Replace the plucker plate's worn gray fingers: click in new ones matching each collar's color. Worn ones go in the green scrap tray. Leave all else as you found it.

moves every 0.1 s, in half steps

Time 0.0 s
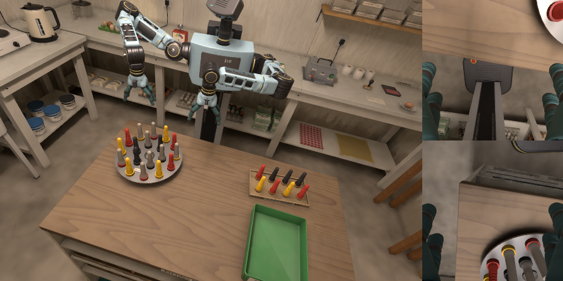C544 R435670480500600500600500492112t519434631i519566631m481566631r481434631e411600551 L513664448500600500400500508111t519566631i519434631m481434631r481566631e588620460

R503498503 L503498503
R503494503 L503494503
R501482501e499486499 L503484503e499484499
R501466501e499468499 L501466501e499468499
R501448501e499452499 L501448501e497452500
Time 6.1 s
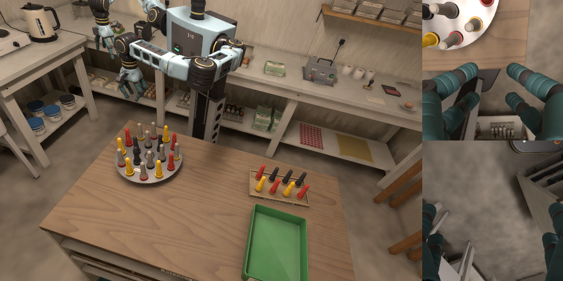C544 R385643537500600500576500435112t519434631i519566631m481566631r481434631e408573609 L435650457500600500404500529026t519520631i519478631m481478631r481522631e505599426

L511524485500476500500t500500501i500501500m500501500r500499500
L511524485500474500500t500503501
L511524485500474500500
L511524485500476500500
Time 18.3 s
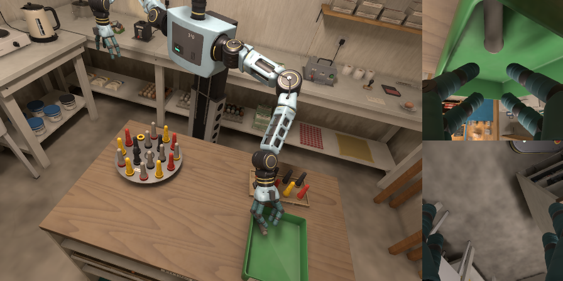C544 R385643537500600500576500435112t519434631i519566631m481566631r481434631e407573609 L575689342517575436597500525026t519521631i519479631m481482630r481518630e587607439

Lm500497501r500503501
L499498504
hold
L497498503
hold
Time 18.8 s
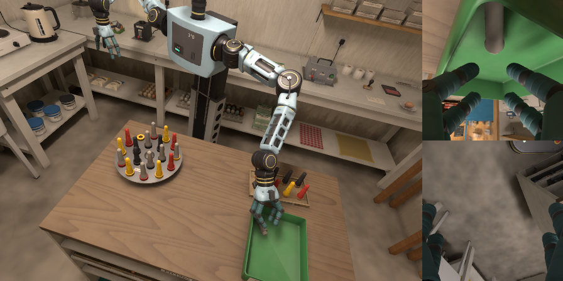C544 R385643537500600500576500435112t519434631i519566631m481566631r481434631e407573609 L574689342517575436597500525027t519522631i519478631m481479631r481521631e587607439

hold
L500470508
L502446518504500501500
L507434545517500505500e538486547
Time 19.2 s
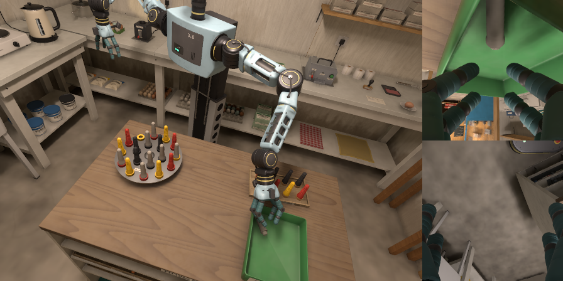C544 R385643537500600500576500435112t519434631i519566631m481566631r481434631e407573609 L574687343517575436597500525027t519522631i519478631m481479631r481521631e589606441

Re500506503 L511440570530500509500e542488555
L511454585540500510500
L510466583546502513500
L508478579549502512500
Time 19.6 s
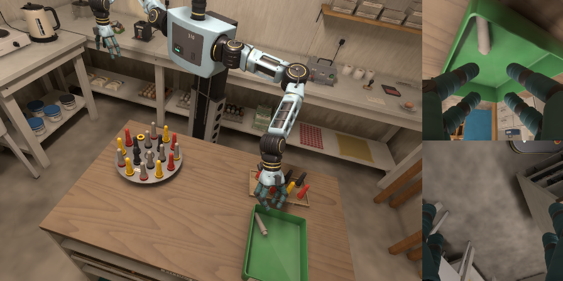C544 R386642537500600500576500435112t519434631i519566631m481566631r481434631e407574609 L576677355513586451597499525027t519522631i519478631m481479631r481521631e595604449

L507484575550504514500
L507490575550502514500
L508494576547502514500
L510496580546502513500
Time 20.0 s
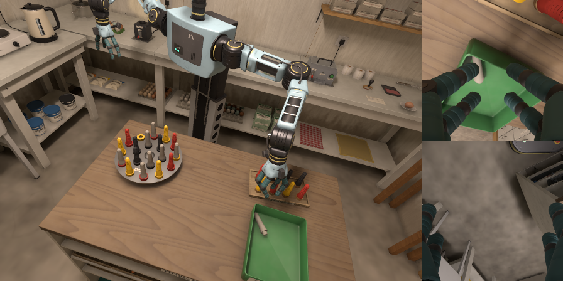C544 R385643537500600500576500435112t519434631i519566631m481566631r481434631e407574609 L577676366507596473597499524027t519522631i519478631m481479631r481521631e597603451

L510500580543502513500
L508504573536502509500e508502512
L506508561526500508500e509504514
L504506539516500504500
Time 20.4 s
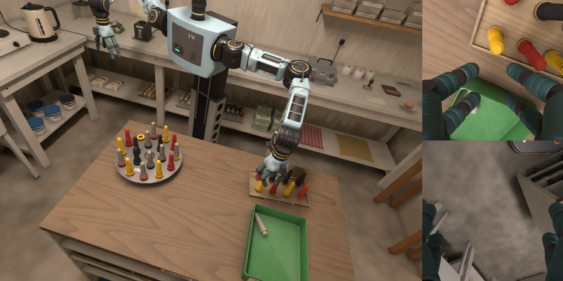C544 R385643537500600500576500435112t519434631i519566631m481566631r481434631e407574609 L579676379501600495597500523027t519522631i519478631m481479631r481521631e598603454

L502504521
hold
hold
hold
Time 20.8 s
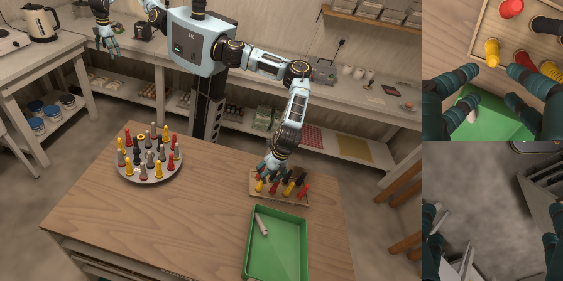C544 R385643537500600500576500435112t519434631i519566631m481566631r481434631e407574609 L579677383500600500597500523027t519522631i519478631m481479631r481521631e598604454

L501516501
L501534501
L501546501
L501548501t500494500i500505500m500506500r500494500
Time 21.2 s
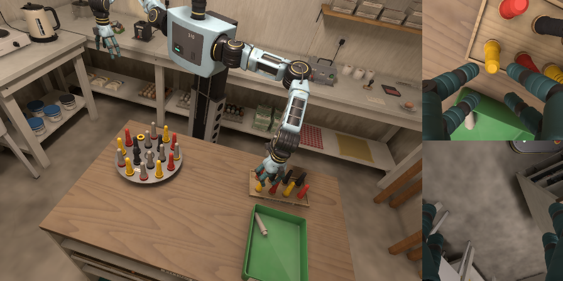C544 R385643537500600500576500435112t519434631i519566631m481566631r481434631e407574609 L579683382500600501597500523026t519521631i519479631m481479631r481521631e598604453

L501538501t500496500i500504499m500504499r500496499
L500526503t500489496i500517494m500518493r500483493
Lt500495500i500504500m500505500r500495500
L500504503t500502501i500497502
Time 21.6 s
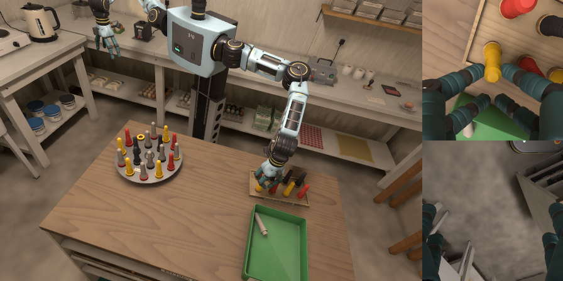C544 R385643537500600500576500435112t519434631i519566631m481566631r481434631e407574609 L579687382500600500597500523014t519515630i519485630m481489629r481511629e597604451

Lm500499503r500501503
Lt500498499i500503499m500502500r500499500
L501500501t500485494i500521491m500518491r500482491
Lt500476489i500534481m500531480r500470481
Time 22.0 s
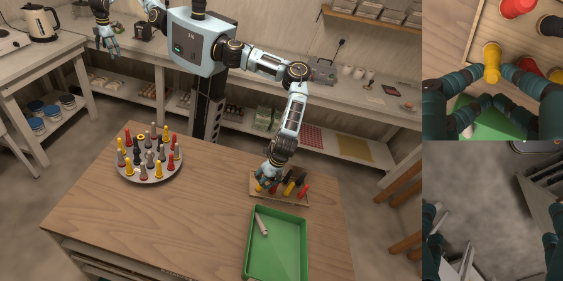C544 R385643537500600500576500435112t519434631i519566631m481566631r481434631e407574609 L579687382500600500597500523011t519513630i519486630m481495628r481506628e597604451

L500484503t500474486i500537475m500531476r500469477
L499456504m500529479r500471479
L481432509500502500500i500537475m500529478
L451420520500506500500e514498524
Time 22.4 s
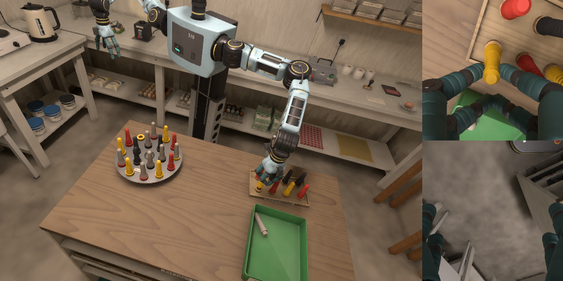C544 R385642537500600500576500435112t519434631i519566631m481566631r481434631e407574609 L578682383500600500597500523009t519512629i519486630m481495628r481505627e598603453

L419426534500510500500
L394438543500512500500
L380450550500516500500
L370458551501518501500
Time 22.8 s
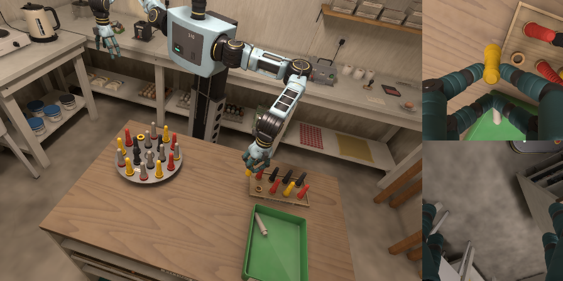C544 R385643537500600500576500435112t519434631i519566631m481566631r481434631e407574609 L561670390500600500599500515009t519512629i519486630m481495628r481505627e599603455

L369462553501520501500
L369464553501522501500
L369464553501524501500
L369464553501526501500
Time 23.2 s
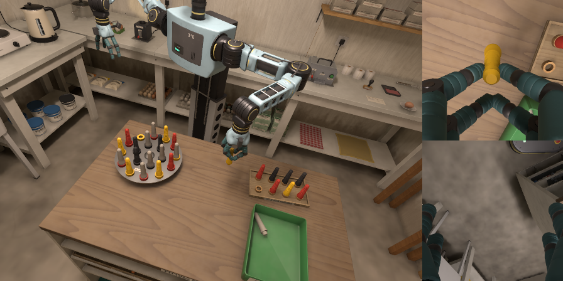C544 R385643537500600500576500435112t519434631i519566631m481566631r481434631e407574609 L539664398500600500600500503009t519512629i519486630m481495628r481505627e596603450

L369464556501526501500
L369466556501528501500
L367466554501528501500
L369468556501528501500
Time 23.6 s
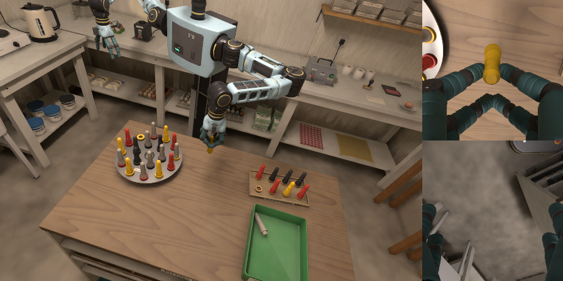C544 R385643537500600500576500435112t519434631i519566631m481566631r481434631e407574609 L518659407501600500599499487009t519512629i519486630m481495628r481505627e588604440

L370468554500528503500
Re500500500 L370470554500528503500e408498428
L370472554499528501500
L370472554500528500500
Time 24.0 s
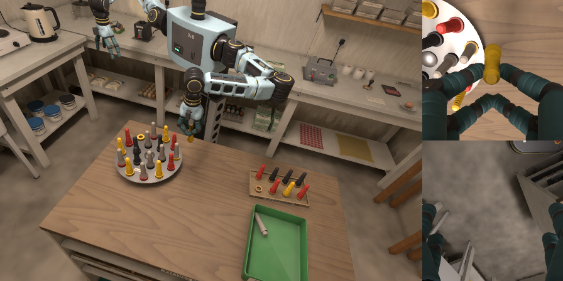C544 R385643537500600500576500435112t519434631i519566631m481566631r481434631e407573609 L496654415500600500596500472009t519512629i519486630m481495628r481505627e574604428

L369478556500528500500
L369486556501528501500
L369494556500526503500
L369500556500524503500e368496475
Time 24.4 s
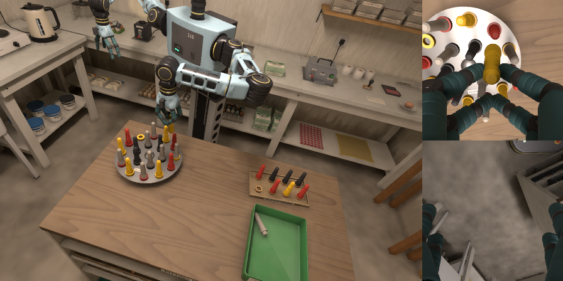C544 R385643537500600500576500435112t519434631i519566631m481566631r481434631e407573609 L477652423501600500591499459009t519512629i519486630m481495628r481505627e552603419

L369506556500524503500e365496486
L369510556500522503500e363496498
L375524555500520503500
L382546551500516503500
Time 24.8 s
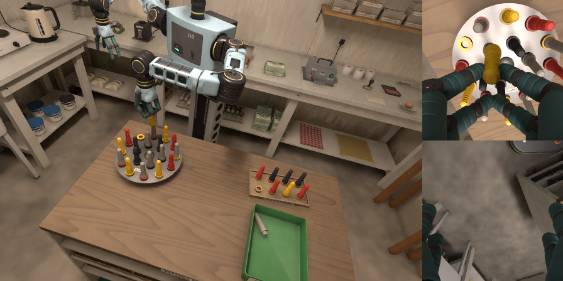C544 R385643537500600500576500435112t519434631i519566631m481566631r481434631e407573609 L452654434501600500584500446009t519512629i519486630m481495628r481505627e529603418

L400570543500512503500
L422590534500510503500
L447590522
L472578512
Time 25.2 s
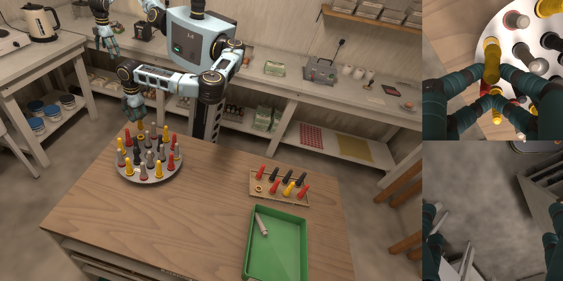C544 R385643537500600500576500435112t519434631i519566631m481566631r481434631e407573609 L440666439501600501581500442009t519512629i519486630m481495628r481505627e514608422

L490556505
L500532500
hold
hold
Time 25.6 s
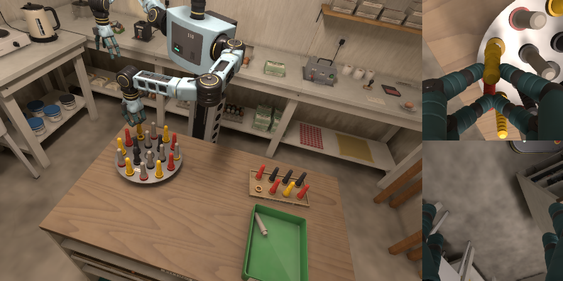C544 R385643537500600500576500435112t519434631i519566631m481566631r481434631e408573609 L438673440500600500581500442009t519512629i519486630m481495628r481505627e513611423

hold
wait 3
L506500500
L507500498
hold
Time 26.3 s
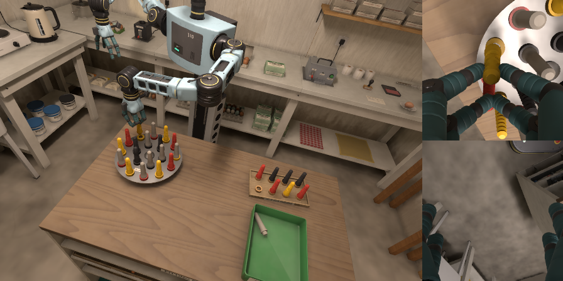C544 R385643537500600500576500435112t519434631i519566631m481566631r481434631e408573609 L438673439500600500581500442009t519512629i519486630m481495628r481505627e513612422

hold
hold
L504508498
L504516496
